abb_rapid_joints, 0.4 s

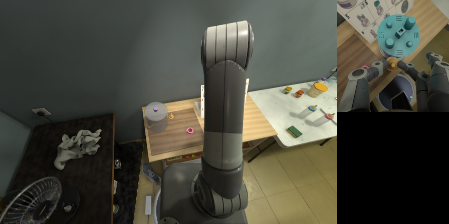R joints -11 35 -28 138 -7 -15 129, 489 -173 246, 34 -29 -89, -56 -83 5, 23, tips 0 -25 176, 30 95 176, 0 22 177, -30 95 176. Torso joints 956. Camera 12 158 1035, 57 1 -82, 1 -100 0
MoveAbsJ [-11.1,35.1,-28.2,137.9,-7.3,-15.4,129.5], vmax, fine, tool0;
g_MoveTo 23.4;
Set_thumb [0.0,-25.1,175.6];
Set_index [30.3,94.8,176.4];
Set_middle [0.0,21.6,177.4];
Set_ring [-30.3,94.9,176.0];
Set_torso [956.4];

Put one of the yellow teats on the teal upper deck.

MoveAbsJ [9.8,34.7,-20.0,131.1,-31.9,-15.1,132.5], vmax, fine, tool0;
g_MoveTo 8.8;
Set_thumb [0.0,-17.5,173.4];
Set_index [30.3,95.0,176.3];
Set_middle [0.0,10.4,173.2];
Set_ring [-30.3,94.7,176.1];
